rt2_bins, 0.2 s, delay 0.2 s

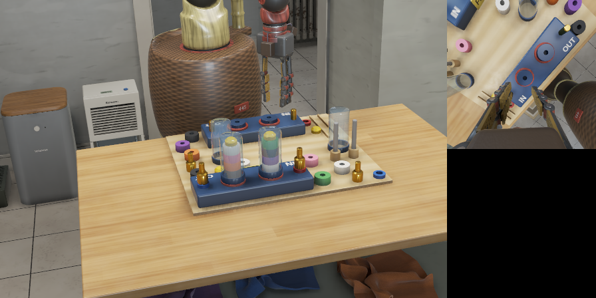R 486 -126 119, 1 -1 -100, -96 -27 0, 48. Base. Camera 1724 -1244 769, -72 54 -44, 62 78 -6

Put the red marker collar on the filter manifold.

0 132 146 129 129 127 100 175 128 128 128
